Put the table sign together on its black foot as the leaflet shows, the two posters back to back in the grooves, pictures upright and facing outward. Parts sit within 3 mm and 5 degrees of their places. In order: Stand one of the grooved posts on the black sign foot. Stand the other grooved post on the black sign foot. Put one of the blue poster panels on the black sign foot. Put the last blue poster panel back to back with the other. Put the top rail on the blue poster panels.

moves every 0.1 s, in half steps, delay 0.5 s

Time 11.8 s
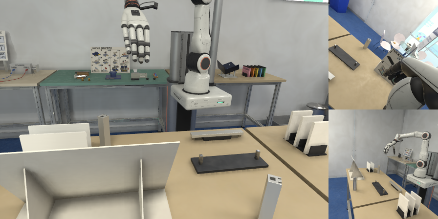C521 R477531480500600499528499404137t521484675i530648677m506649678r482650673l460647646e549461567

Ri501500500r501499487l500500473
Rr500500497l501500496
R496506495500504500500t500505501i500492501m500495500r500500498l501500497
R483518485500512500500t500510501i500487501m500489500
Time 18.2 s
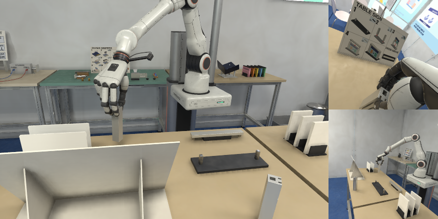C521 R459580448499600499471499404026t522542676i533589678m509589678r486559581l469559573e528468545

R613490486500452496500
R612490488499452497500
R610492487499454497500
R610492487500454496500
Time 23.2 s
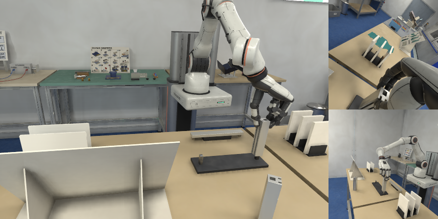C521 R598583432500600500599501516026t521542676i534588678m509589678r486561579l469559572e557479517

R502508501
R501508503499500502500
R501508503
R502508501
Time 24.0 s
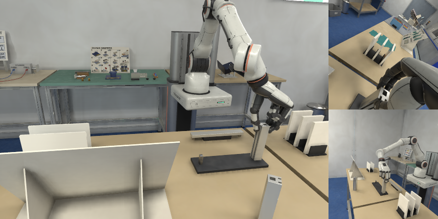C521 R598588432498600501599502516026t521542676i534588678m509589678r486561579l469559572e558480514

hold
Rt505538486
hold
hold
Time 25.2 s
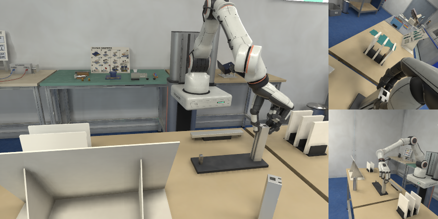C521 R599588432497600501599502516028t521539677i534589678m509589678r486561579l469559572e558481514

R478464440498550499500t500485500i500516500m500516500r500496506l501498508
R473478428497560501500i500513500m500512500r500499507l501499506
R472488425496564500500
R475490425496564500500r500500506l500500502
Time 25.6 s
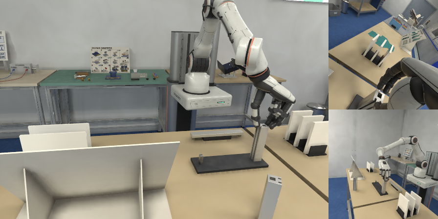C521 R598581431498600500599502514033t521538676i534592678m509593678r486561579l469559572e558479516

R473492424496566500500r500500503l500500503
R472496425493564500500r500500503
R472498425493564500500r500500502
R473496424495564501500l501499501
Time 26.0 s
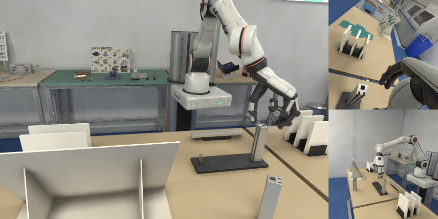C521 R593574417498600502597503475066t521523677i534610678m509610678r486557588l469556581e556478517

R477496430493560503500
R480498437493556503500
R481498438493554503500
R480500437493552503500
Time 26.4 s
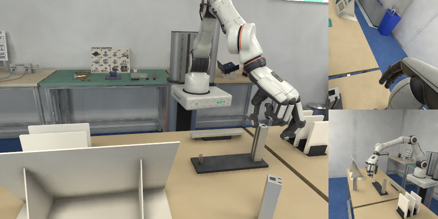C521 R588573400499600502573502431068t521522677i534611678m509611678r486557593l469556584e555479516

R480502439496550502500
R480502437496554502500
R477504433496556502500
R478506436495554504500
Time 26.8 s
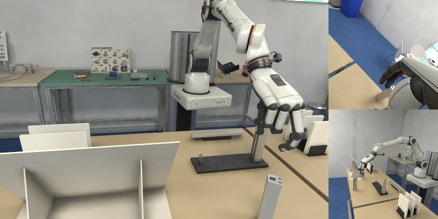C521 R582573384500600502535502406068t521522677i534611678m509611678r486557594l470555585e557481513

R480510439497550505500
R484514453498538503500
R488518469498526503500
R495512485498514503500
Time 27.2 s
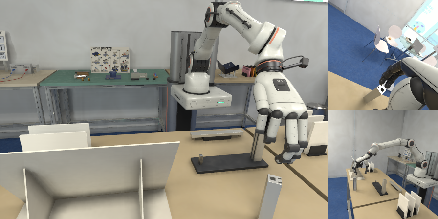C521 R578573370501600501495501400068t521522677i534611678m509611678r486557594l470555585e560489505

hold
hold
hold
R503516507t500502500i500497500m500497500
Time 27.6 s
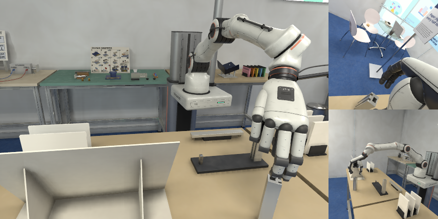C521 R574576358501600501462501407068t521522677i534611678m509611678r486557594l470555585e564504494

R503536511500498500500t500505500i500494500m500494500
R503552511
R500554507t500505500i500494500m500494500
R501546505t500504500i500494500m500494500
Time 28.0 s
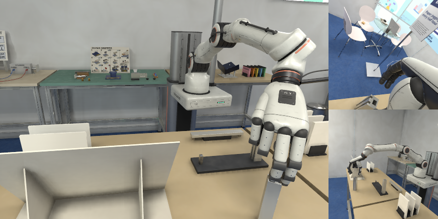C521 R574577357500600500459500409068t521522677i534611678m509611678r486557594l470555585e565509492

R501534503t500504500i500494500m500494500
R499516502t500504500i500494500m500494500
Rt500504500i500494500m500494500
Rt500504500i500494500m500494500
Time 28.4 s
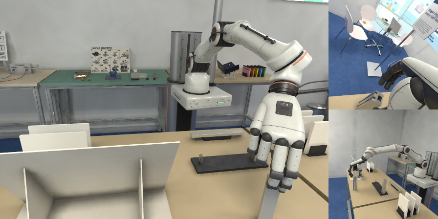C521 R574586358500600500460500409058t521526677i534606678m509605678r486557594l470555585e566508492

Rt500505500i500494500m500494500
Rt500505500i500494500m500494500
Rt500505500i500494500m500494500
Rt500505500i500493500m500494500
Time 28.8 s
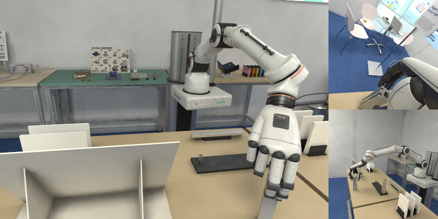C521 R574592358500600500460500409046t521531677i534598678m509597678r486557594l470555585e566509491

Rt500505500i500493500m500499500
Rt500508498i499496498m500496498r500500499
Rt502523494i498490496m499489495r500501496l500501497
Rt504537487i496483493m499482492r500500496l501500496
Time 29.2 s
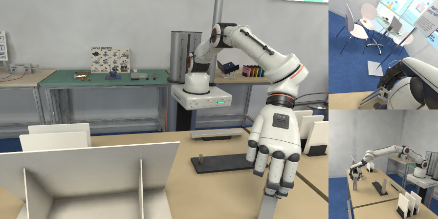C521 R574592358500600500459500409033t521536677i534590678m509590678r486557594l470555585e566509491

Rt504539486i496481493m499481491r500500496l501501496
Rt504540486i496479493m499480491r500500496l501501496
Rr500500496
Rr500501496l501501497
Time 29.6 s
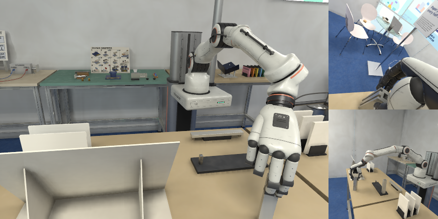C521 R574592358500600500459500409028t521538677i534587678m509588678r486557593l470555585e566509491

Rr500501496l500501497
R499494502
R498476503r499501496l500501497
R496454511500496500500
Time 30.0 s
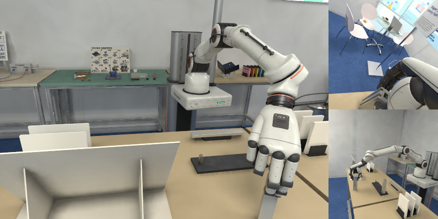C521 R574592358500600500459500409026t521540676i533587678m510587678r486557588l470557579e566509491

R484438535498490499500r499501497l500501497
R469438560500484500500
R457450579500480500500r500502498
R454462589501476498500
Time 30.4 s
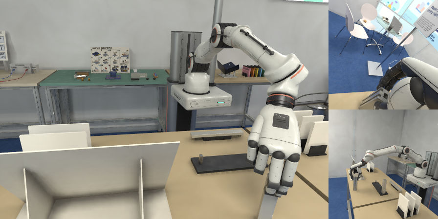C521 R574592358500600500459500409026t521540677i533586678m510586678r486558584l470558576e566509491

R452472595503474499500
R450478596503474499500
R449482600504474498500
R449484597504474498500
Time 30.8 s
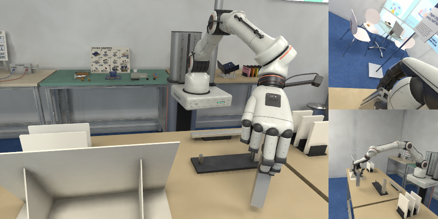C521 R570580367499600499468499405026t521540677i533586678m510586678r486559580l469559573e563496499

R448488599503474499500
R448490599503474499500
R454494593504476498500
R459498580504478498500
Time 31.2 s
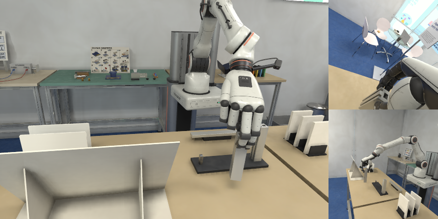C521 R559575387499600499487498401026t521540677i533586678m510586678r486560579l469559572e555478517

R470508559504482498500
R481512540504490498500
R490510520503496499500
hold
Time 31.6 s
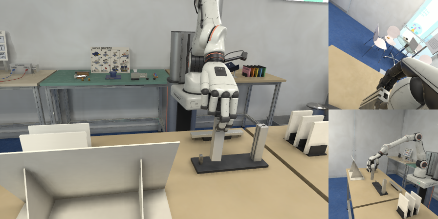C521 R548573409499600498507498400026t521540677i533586678m510586678r486560579l469559572e550468535

hold
R501498503503500499500
hold
hold
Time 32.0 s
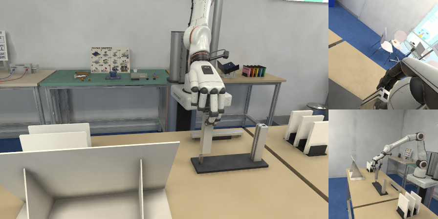C521 R542575420501600499517499402026t521540677i533586678m510586678r486560579l469559572e548465543

hold
R498500503
R498504503
R497506505
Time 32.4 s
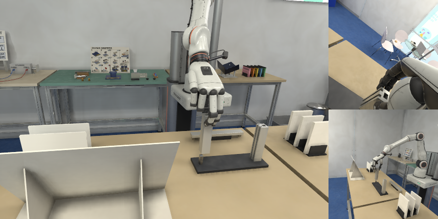C521 R542575420501600500518500402026t521540677i533586678m510586678r486560579l469559572e548465543

R497506505
R498508503
R498508503
R498508503
R501508503
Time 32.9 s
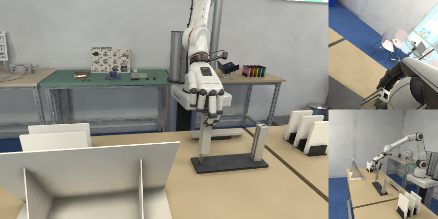C521 R542576420501600500518500402026t521540677i533586678m510586678r486560579l469559572e548465543

R501508503
R501508503
R499508502
R500508500
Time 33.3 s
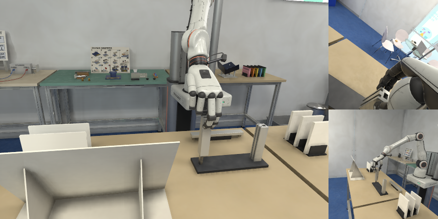C521 R541578421500600500518500402026t521540677i533586678m510586678r486560579l469559572e547466542

R500506500
R502508501502500501500
R502508501
R500508500
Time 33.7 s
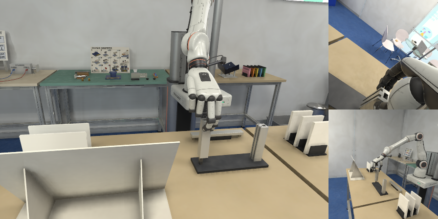C521 R541581421501600500518500402026t521540677i533586678m510586678r486560579l469559572e547466541

R499506502
R499508502
R500508500
R502508501
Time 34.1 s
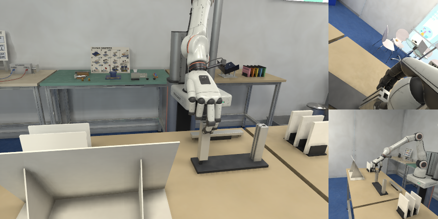C521 R541583421500600501518501402026t521540677i533586678m510586678r486560579l469559572e547466539

R502506501502500501500
R501508503
R500508500
R499508502
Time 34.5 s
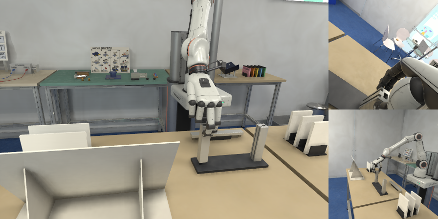C521 R541586420500600501518501402026t521540677i533586678m510586678r486560579l469559572e547467537

hold
hold
hold
Rt504533489i498484494m498484493r500501500
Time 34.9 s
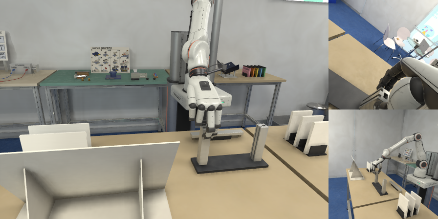C521 R542588420500600502518502402026t521540677i533586678m510586678r486560579l469559572e547468536

Rt501513497i500494498m499494498
R502496501t500499500i500501500m501500500r500499500
R502492501t500499500m501501500r500499500
R499472502t500499500i499502500m500502500
R499450502t500499500i499502500m500502500
R499430502t500496500i500506500m500506500r500500501l500499501
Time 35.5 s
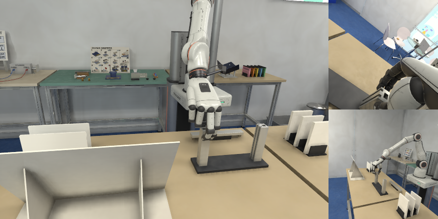C521 R541589420500600502518502402026t521539677i533586678m509586678r486560579l469559572e546468536

R501424503t501491499i500512499m500511499r500500505l501498505
R500432500t501489499i501515499m500515499r500499505l500498504
R499454502t501494500m499511500r500498510l501498508
R499476502t500499500l500499505
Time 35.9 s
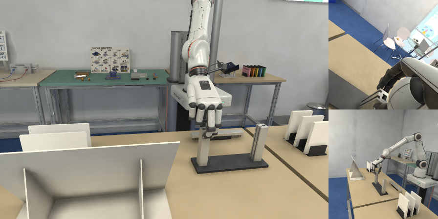C521 R541584420500600501518501402032t521536677i533589679m509589678r486560580l469559572e547467538

Rr500499506l500500504
Rr499500503l501500502
Rr499500503l501500502
Rr500500502l501500502
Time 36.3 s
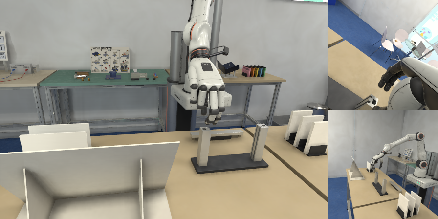C521 R542571420500600501518501402054t521527676i533602678m510602678r486559585l469557577e548465543

Rl500500502 B499495500
B499485500
R497498501 B498474500
B497464500
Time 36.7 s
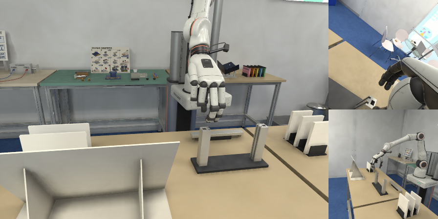C521 R541569420500600502518502402057t521527676i534605678m509605678r486557592l469556582e548465544

B496455501
B495448501
B495442500
B494438500
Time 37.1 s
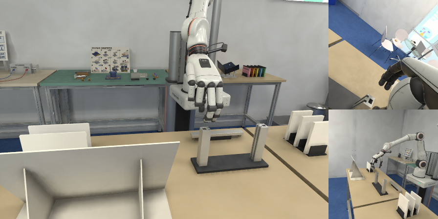C521 R538569419499600502518502402057t521527676i534605678m509605678r486557594l469556584e545465544

R499498502 B494434501
B494434501
B494434500
B494437500
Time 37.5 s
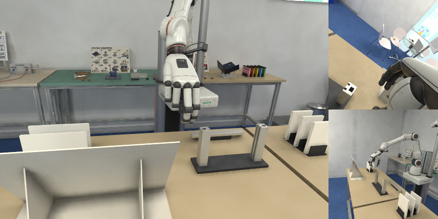C521 R514569415499600502518502402057t521527676i534605678m509605678r486557594l469556584e521465539

B495442501
B495448501
B496456500
B497463500
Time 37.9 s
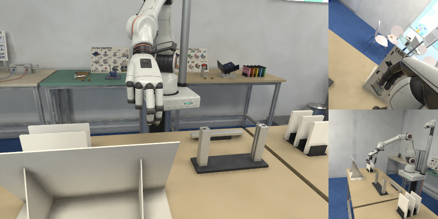C521 R489569410500600502518502402057t521527676i534605678m509605678r486557594l469556584e499465535

B498473500
B498484500
hold
hold
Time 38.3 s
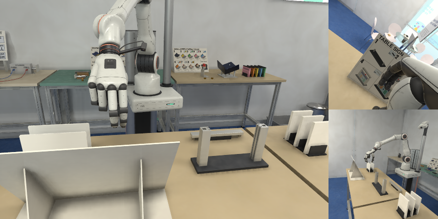C521 R465569405500600502518502402057t521527676i534605678m509605678r486557594l469556584e474465530

hold
hold
hold
Rt500499501i500503501m500498499
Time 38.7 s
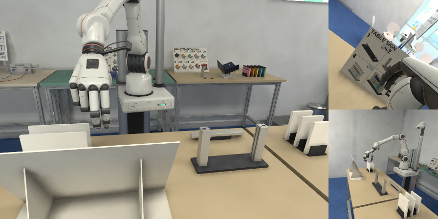C521 R455569403500600502518502402057t521527676i534605678m509605678r486557594l469556584e462465527

Rt500489502i498514503m499483490
Rt500473502i494527502m498465467
Rt500465499i493535498m500461441
Rt500471497i492524497m502476446
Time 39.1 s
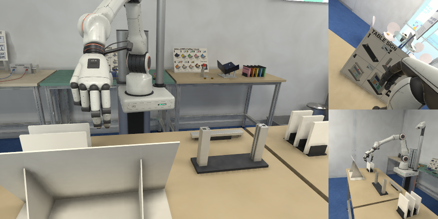C521 R456569403500600502518502402057t521527676i534605678m509605678r486557594l469556584e462465528

Rt500482496i493516496
Rt500492498m500499486
Ri498503499m500500493
hold
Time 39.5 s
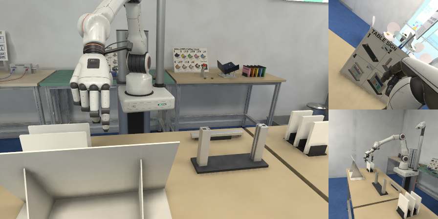C521 R456569403500600502518502402077t521502679i528633680m507569642r486557594l469556584e462465528

hold
hold
R496498502t500502501i500499500
R481500505t500512502i500494502
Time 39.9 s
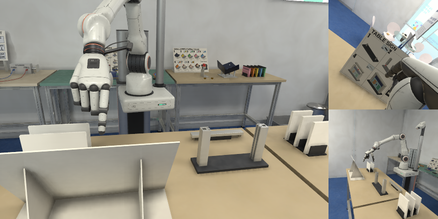C521 R456569403500600502518502402099t521485675i522648676m508561608r486557594l469556584e462465528

R461500507498502499500t500517502i500489502
R439502508496504500500i500485501
R420502508496506500500t500509499i500488500
R408502510496506500500t500509499i500490499
R401504513494506499500t500511500i500489500
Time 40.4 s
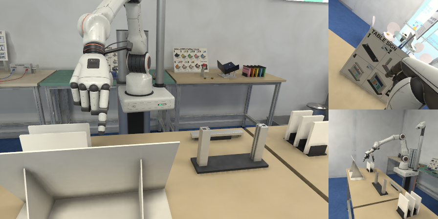C521 R455569403500600502518502402099t521485675i522648676m508561606r486557594l469556584e462465528

R401506513494506499500t500513500i500488500
R402510511496506500500t500512500i500487500
R412512510496506500500t500509500i500488500
R428514508496506500500t500509500i500488500
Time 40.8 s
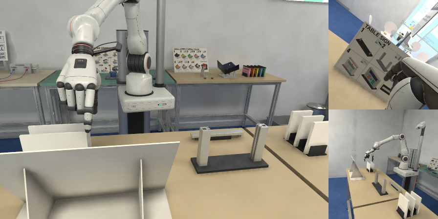C521 R443570404500600500516500401073t521502677i522632678m508561606r486557594l469556584e459465528

R451518508t500509500i500488500
R471520506498502503500t500509500i500488500
R489512503t500509500i499495500
Rt500508500i499495500
